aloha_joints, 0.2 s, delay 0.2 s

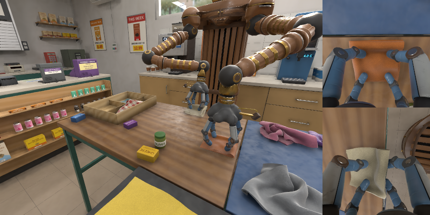R joints 29 67 -118 128 40 -89 -28, 447 -4 21, 27 0 -96, -68 71 -19, 62, tips 0 -42 177, 41 0 177, 0 40 176, -41 0 176. L joints 34 82 -113 75 88 -66 -92, 777 235 20, 0 0 -100, 71 71 0, 80, tips 0 50 179, 50 0 178, 0 -50 179, -50 0 178. Torso joints 392. Base. Camera 1377 333 391, -77 -53 -36, -56 83 -2
[0.601, 1.437, -1.967, 1.307, 1.538, -1.150, -1.614, 0.41, 0.000, 0.050, 0.179, 0.050, 0.000, 0.178, 0.000, -0.050, 0.179, -0.050, 0.000, 0.178, 0.514, 1.167, -2.054, 2.241, 0.694, -1.555, -0.486, 0.32, 0.000, -0.042, 0.177, 0.041, 0.000, 0.177, 0.000, 0.040, 0.176, -0.041, 0.000, 0.176, 0.392, 0.000, 0.000, 0.000]

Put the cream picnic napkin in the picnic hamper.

[0.601, 1.437, -1.969, 1.308, 1.536, -1.149, -1.613, 0.41, 0.000, 0.050, 0.179, 0.050, 0.000, 0.179, 0.000, -0.051, 0.178, -0.050, 0.001, 0.178, 0.519, 1.169, -2.040, 2.238, 0.727, -1.551, -0.500, 0.27, 0.000, -0.036, 0.179, 0.035, 0.000, 0.179, 0.000, 0.036, 0.179, -0.033, 0.000, 0.179, 0.392, 0.000, 0.000, 0.000]
